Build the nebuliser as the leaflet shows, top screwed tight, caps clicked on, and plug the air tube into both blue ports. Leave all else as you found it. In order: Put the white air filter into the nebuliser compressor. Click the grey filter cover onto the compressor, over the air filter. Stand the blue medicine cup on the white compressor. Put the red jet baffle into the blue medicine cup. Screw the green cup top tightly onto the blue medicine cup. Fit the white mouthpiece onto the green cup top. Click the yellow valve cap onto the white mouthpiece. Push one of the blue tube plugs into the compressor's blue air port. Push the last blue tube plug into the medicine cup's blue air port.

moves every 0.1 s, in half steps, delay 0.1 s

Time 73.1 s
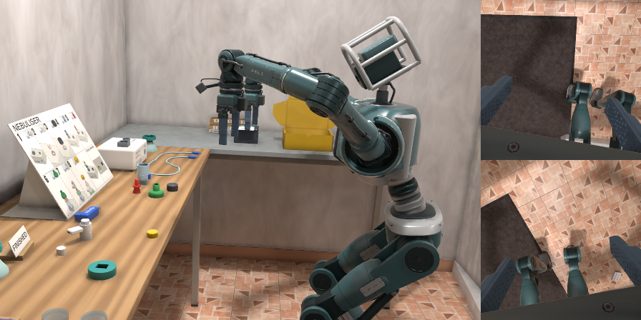C514 R514578708500600500524500597110e576534750 L497565584501600500525500597110e555526539

hold
R500496500 L500496500
R500486500e500486500 L500486500e500486500
R500470500e500470500 L500470500e500470500
R500458500e500458500 L500458500e500458500
R500450500e499454498 L500450500e500454503
R500450500e500454497 L500450500e500454503
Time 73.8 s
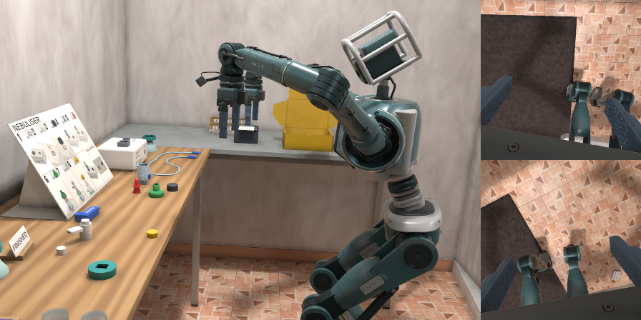C514 R514571708500600500524500597110e576526750 L497558584501600500525500597110e555518540

R500454500e500458500 L500454500e500458500
R500456500e500458500 L500456500e500458500
R500458500e500458500 L500458500e500458500
R500460500e500458500 L500460500e500458500
R500460500e500458500 L500460500e500458500
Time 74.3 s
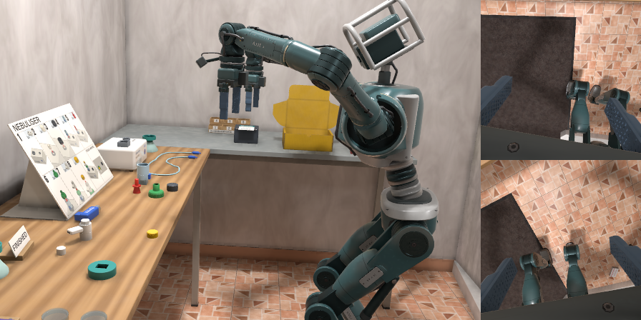C514 R514558708500600500524500597110e576515750 L497546584501600500525500597110e555506540

R500458500e500458500 L500458500e500458500
R500460500e500460500 L500460500e500460500
R500462500e500462500 L500462500e500460500
R500466500e498462501 L500466500e499462498
R500474500e500464503 L500474500e499464496
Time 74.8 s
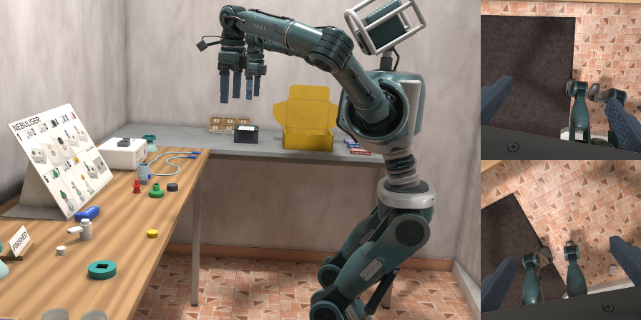C514 R514548708500600500524500597110e576504750 L497535584501600500525500597110e555495540

R500488500 L500488500
hold
hold
hold
hold
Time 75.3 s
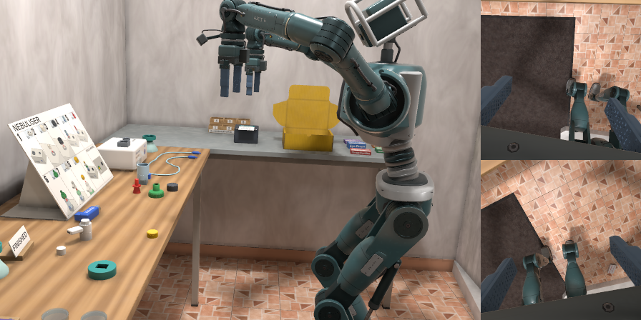C514 R514545708500600500524500597110e576502750 L497533584501600500525500597110e555493539

hold
B503501504
B510502511
B518504520
B525507528
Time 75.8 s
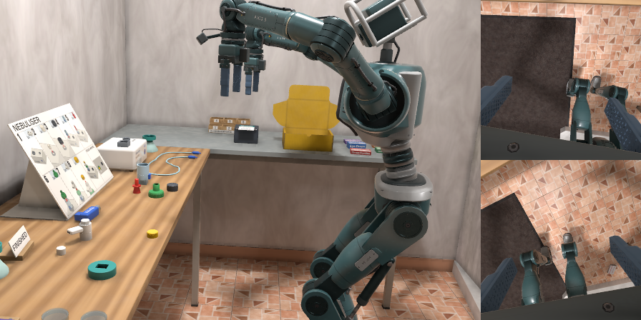C514 R511545706500600500522500598110e569501749 L496532581500600500523500597110e554493537

B532509536
B539511544
B545513552
B551515558
B556517564
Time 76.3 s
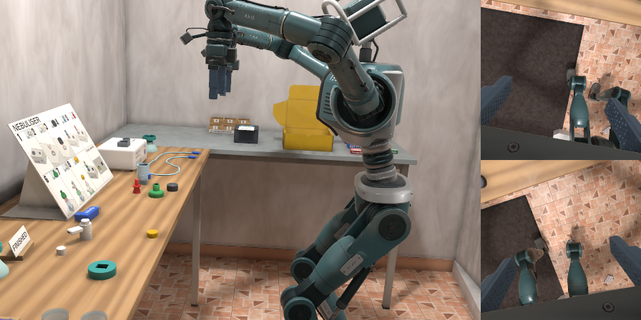C514 R481545686500600500506500600110e529501736 L486532561501600500507500600110e551493525

B559519568
B563520573
B565521576
B568521579
B569522579
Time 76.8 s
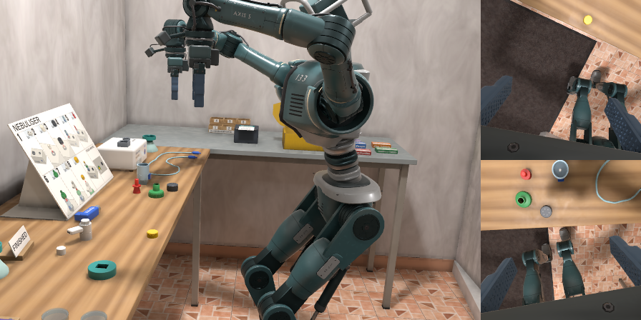C514 R440545642500600500479500598110e472501702 L478532522501600500481500598110e550493505

B569522580
B569522579
B567521578
B565521575
B562520572
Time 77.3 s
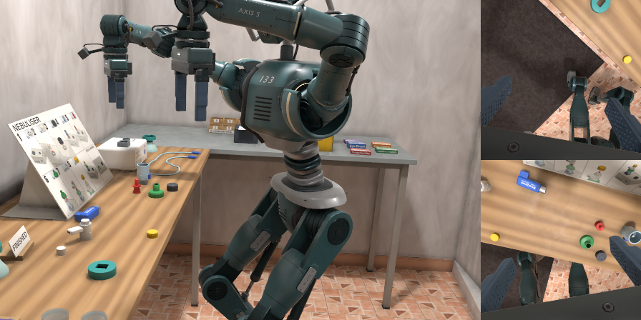C514 R408545577500600500450500586110e424501650 L482533476501600500451500587110e555493484

B559519568
B555516563
B549514557
B544513550
B538511543
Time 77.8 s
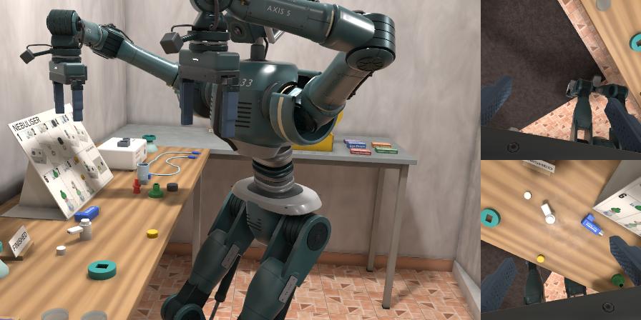C514 R400545531500600500433500574110e398501602 L493533447501600501434500575110e563493470

B531508535
B523506527
B516504519
B509502510
hold
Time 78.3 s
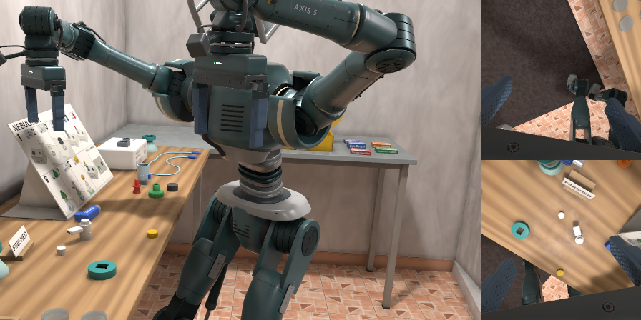C514 R399545507500600500425500566110e390501581 L500533433500600501426500567110e567493464

hold
hold
hold
hold
hold
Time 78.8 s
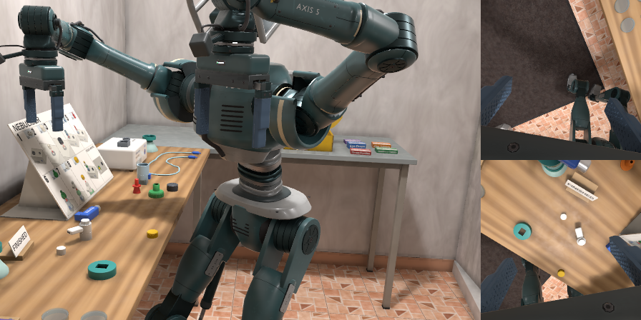C514 R399545507500600500425500566110e390501581 L500533434501600500426500567110e567493464

hold
R502532503500504500460
R505566507500508500460
R506598508500512500460
R509612509500516500460
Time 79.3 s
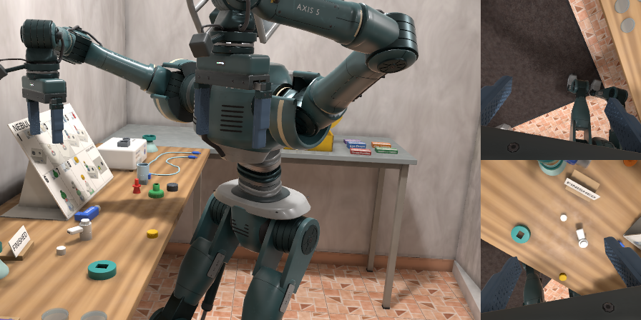C514 R400557508500600500429500570090e388506582 L500533433501600500426500567110e567493464

R510622510500520500460e485540506
R508622511500524500465
R509622513500524500500
R512622514500522500500
R512620514498520501500
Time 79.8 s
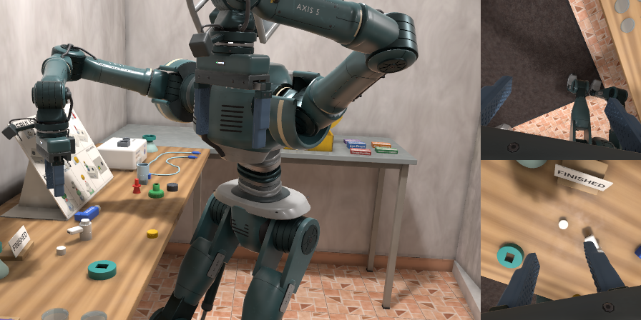C514 R402590511500600501444500583046e384519582 L500533433501600500426500567110e567493464

R512614514498518501500e496542491
R508592511500514500500
R509568509500508500500
R503538505
R501512502
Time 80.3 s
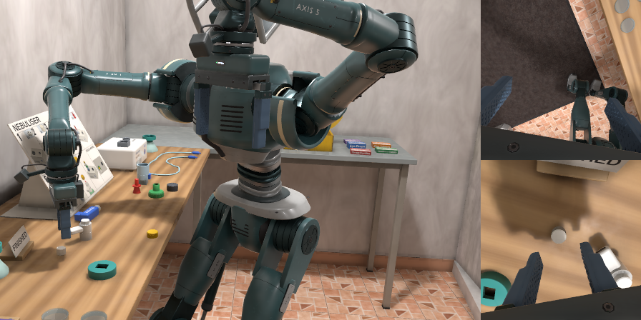C514 R405612514500600500453500589046e384528580 L500533433501600500426500567110e567493464

hold
hold
hold
R492518496
R486536490
R487542492
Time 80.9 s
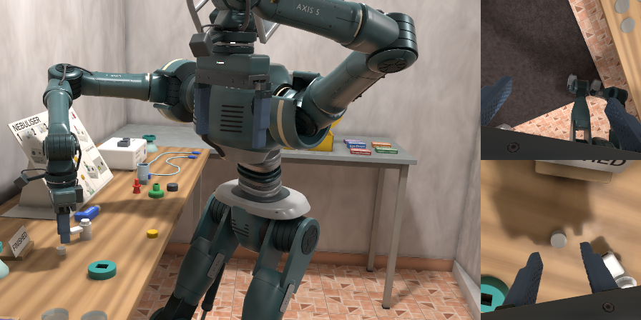C514 R403615513500600500454500589046e384530579 L500532434501600500426500567110e567493464

R495536496
R500522500
hold
R498500501500502500500
hold
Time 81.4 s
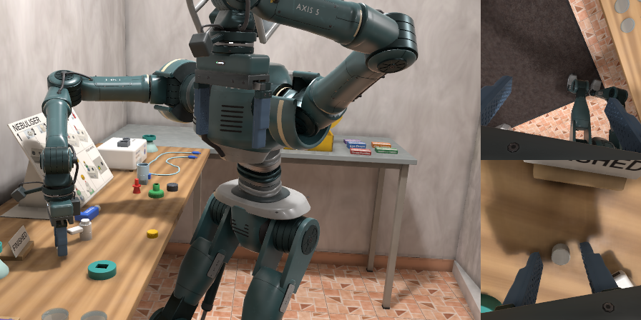C514 R402620512500600500454500589046e384533578 L500533433501600500426500567110e567493464

R500500500500500500472
hold
hold
hold
hold
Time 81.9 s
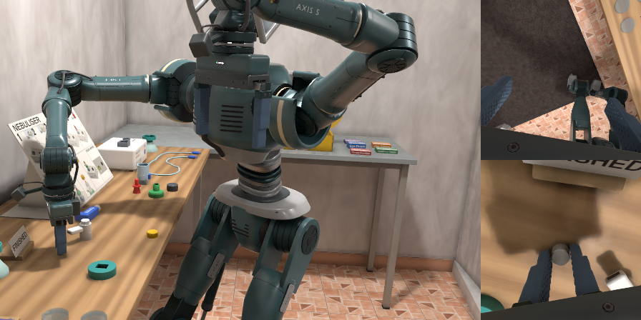C514 R402620512500600500454500589020e384533578 L500533433501600500426500567110e567493464

hold
R500496500
R500472500
R498444504500498500500
R492426527500494500500
R485426555500490500500
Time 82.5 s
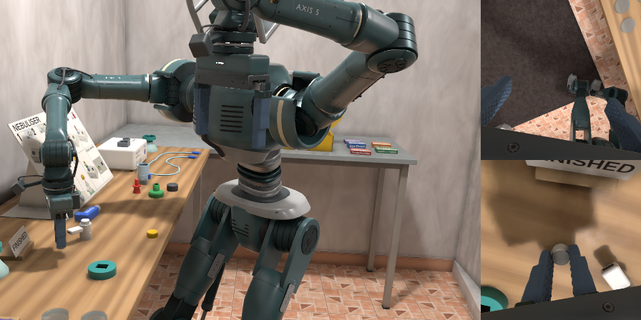C514 R402612513500600500453500588020e383528582 L500533433501600501426500567110e567493464

R478430577499486498500
R475434586500484500500e491466602
R475436586502484499500e498472602
R477440582502484499500e505480597
R482450569502488499500
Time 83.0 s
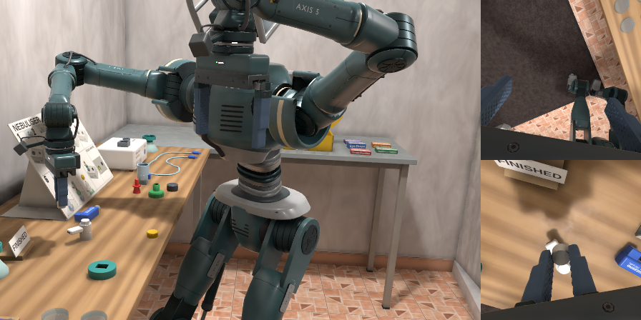C514 R396594534500600499442501581020e382520608 L500533433501600501426500567110e567493464

R487464551
R492480527503498500500
hold
hold
R499502498500500500500
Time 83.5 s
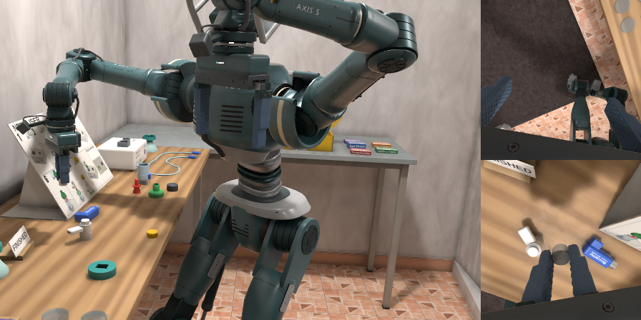C514 R394587543500600500438500578020e383520616 L500533433501600501426500567110e567493464

hold
B498498494
B496494485
B493489474
B490485463
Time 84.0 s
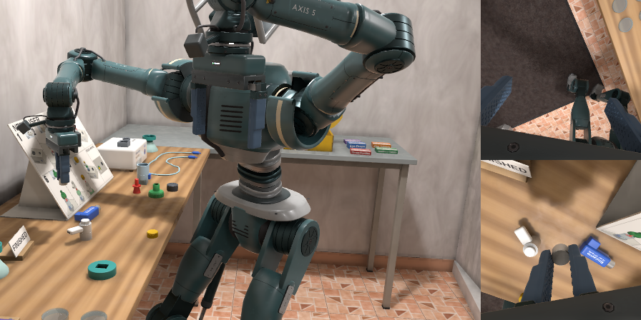C514 R393588547500600500440500580020e384520624 L496533435500600501428500569110e562493465

B487481453
B484478445
B482475437
B480473430
B479472425
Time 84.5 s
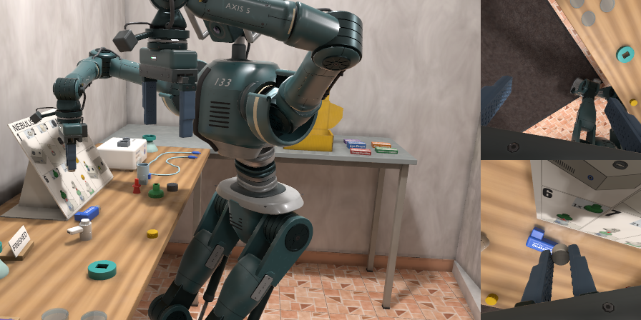C514 R387588584500600500457500590020e395520664 L467533454501600500443500582110e535493470

B478470422
B477469420
B477469420
B477469420
B478470423
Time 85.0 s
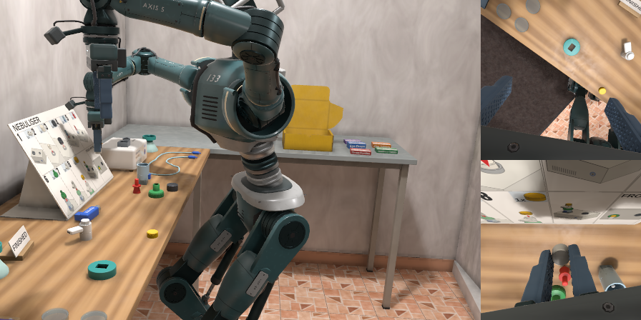C514 R393588639500600500485500599020e423520713 L431532492501600500469500595110e501493487

B479472427
B481474433
B483476439
B485479446
B488483456
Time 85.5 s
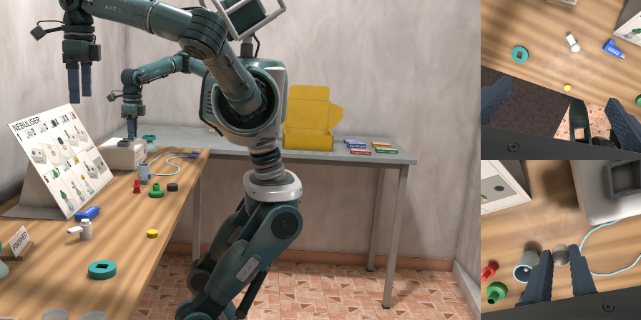C514 R411588684500600500511500599020e457520746 L411532531501600500494500600110e478493508

B491487466
B494491477
B496495487
hold
hold
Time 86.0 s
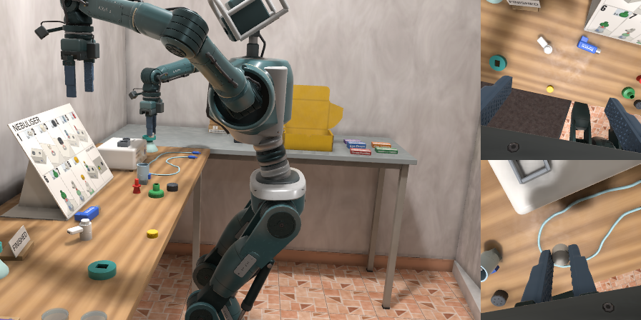C514 R420588699500600500520500598020e469520755 L406532547501600500504500600110e472493516

hold
hold
hold
hold
hold
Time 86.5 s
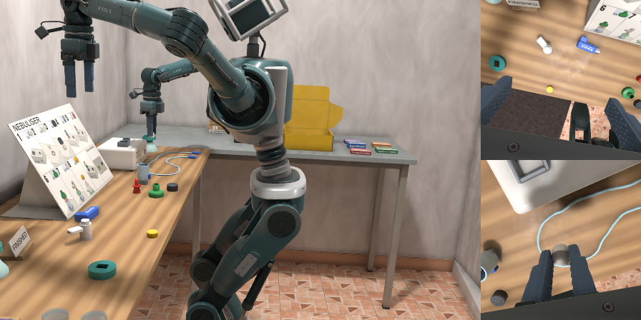C514 R420588699500600500520500598020e469520755 L406532547501600500503500600110e472493516

R476500522
R450500547
R428500568
R418500578
R413500581
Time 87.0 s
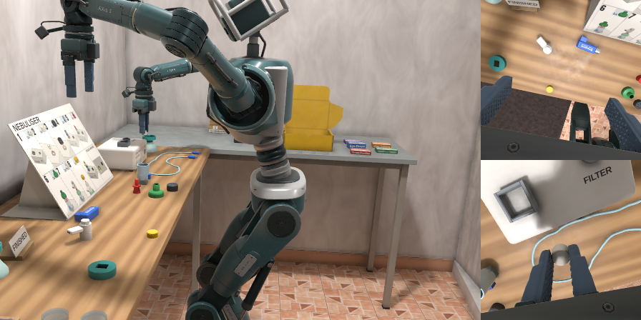C514 R406588711500600500520500598020e468521754 L406533547501600500503500600110e472493516

R415500580500498500500
R428500568
R447500550e475496481
R471500525
R490498510
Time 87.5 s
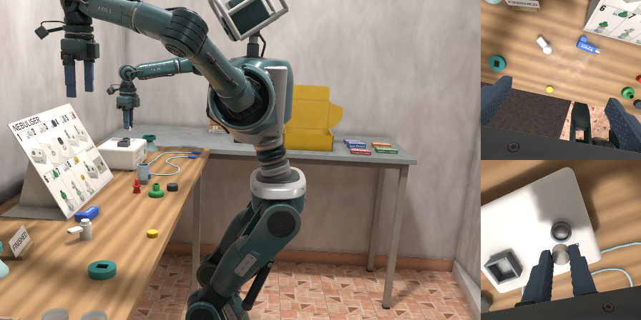C514 R390588727500600499519501598020e461521750 L406532547501600500503500600110e472493516

R498500501
hold
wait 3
R499500498
hold
hold
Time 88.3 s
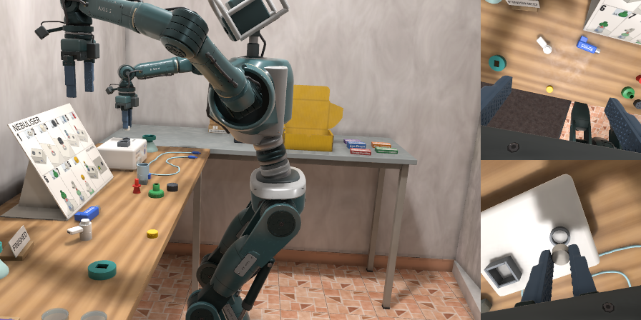C514 R390588726500600500519500598020e461521749 L406533547501600500503500600110e472493516

hold
R498526501
R494552502
R494556502
R497540500501500502500
R502522499
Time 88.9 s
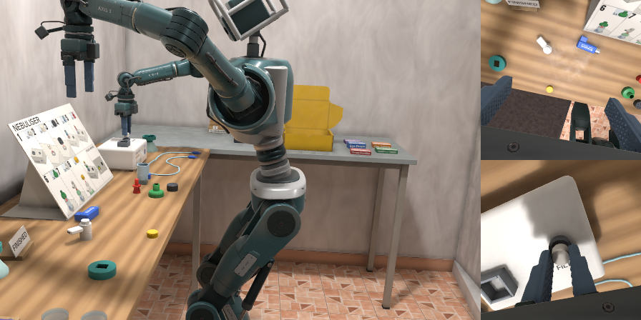C514 R389597727500600500519500598020e459525749 L406533547501600500503500600110e472493516

hold
R500504500
hold
R500504500499500498540
R500502500500500500540
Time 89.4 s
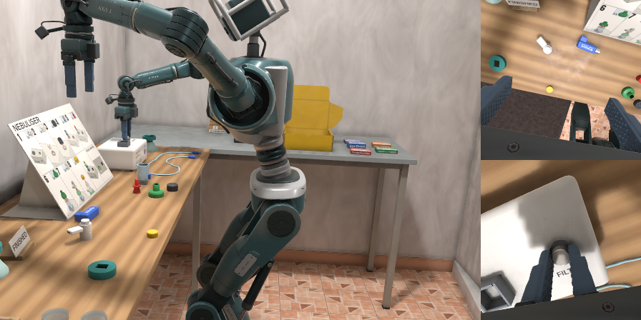C514 R389598727499600500519500598020e459526749 L406532547501600500503500600110e472493516

R500500500502500499540
hold
R502492499
R506472491498498501500
R512454479498496501500
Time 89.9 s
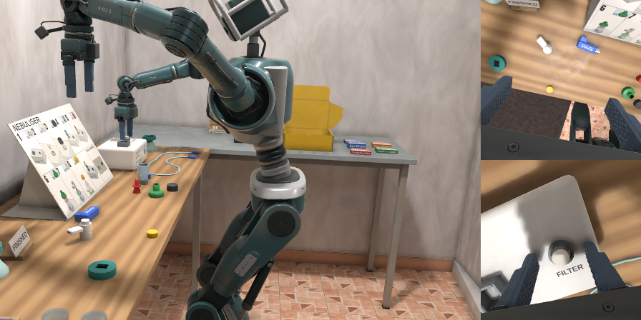C514 R389597726500600501519499598063e459525749 L406533547501600500503500600110e472493516

R533454450500494500500
R555466422500490500500
R566478407500488500500e513478505
R567488404500486500500
R567494401499484498500
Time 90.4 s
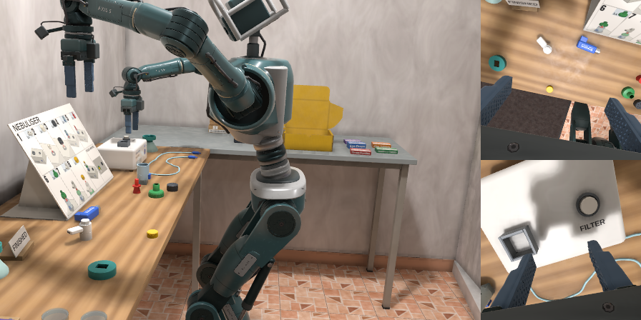C514 R401588709499600501511500599063e463520751 L406533547501600500503500600110e472493516

R568498398499482498500
R569504400499482498500
R567510401499482498500
R567516401499480498500e461488462
R566522402499480498500
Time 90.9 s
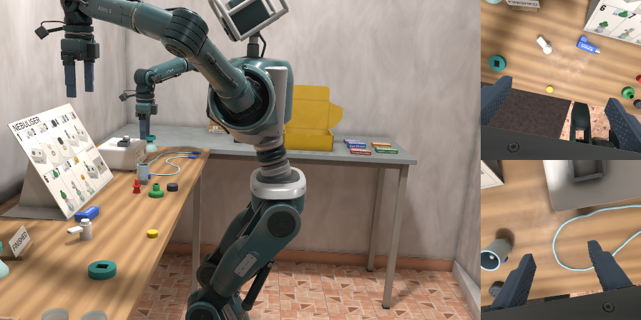C514 R421589680500600500493500600063e456517745 L406533547501600500503500600110e472493516

R565528405500482500500
R565536405500482500500
R563542406497484500500
R561548410497484500500
R559552414499486498500e445522412
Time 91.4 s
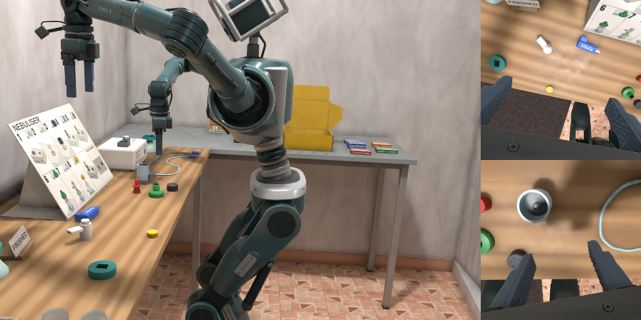C514 R437598658500600500478500598063e441520727 L406532547501600500503500600110e472493516

R555554419500488500500
R544546434500490500500
R534536454
R517520476
R504508492
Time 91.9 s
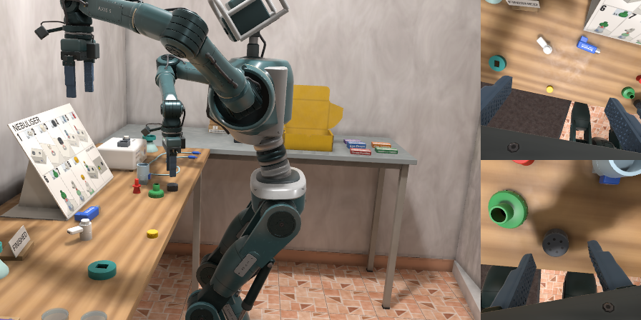C514 R449610641500600501470499595063e433526708 L406533547501600500503500600110e472493516

hold
hold
hold
hold
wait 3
R501524502
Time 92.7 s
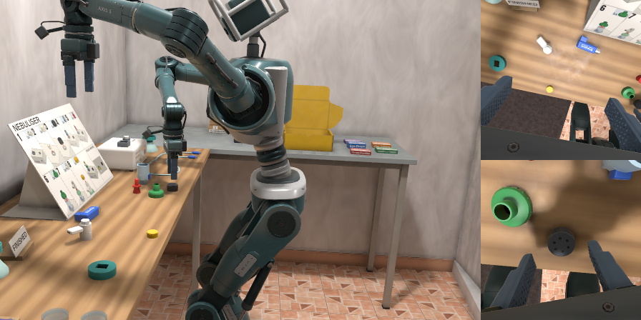C514 R449610641500600500470500595063e433527708 L406533547501600500503500600110e472493516

R502548503
R502554503500498500500
R500544500
R500526500
hold
